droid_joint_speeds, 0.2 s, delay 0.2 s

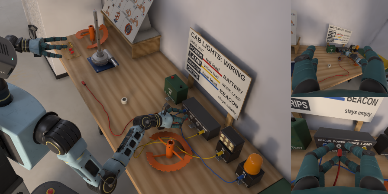R joints 2 22 4 102 -24 -47 130, 585 -458 71, 80 -51 -32, -50 -86 13, 23, tips 19 -19 131, 19 20 131, -19 8 127, -19 -8 128. L joints 18 50 -2 140 -97 45 -77, 436 89 361, 53 -84 -7, -79 -53 31, 112, tips 19 66 131, 19 -66 131, -19 -66 131, -19 66 131. Torso joints 616. Base. Camera -326 -784 1180, 60 35 -72, 51 -86 1

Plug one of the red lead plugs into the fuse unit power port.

[-0.01, -0.01, 0.00, 0.00, -0.01, 0.01, 0.00, 0.79, 0.000, 0.000, 0.000, 0.000, 0.000, 0.000, 0.000, 0.000, 0.000, 0.000, 0.000, 0.000, 0.00, 0.00, 0.00, 0.00, 0.00, 0.00, 0.00, 0.00, 0.000, 0.000, 0.000, 0.000, 0.000, 0.000, 0.000, 0.000, 0.000, 0.000, 0.000, 0.000, 0.000, 0.000, 0.000, 0.00]
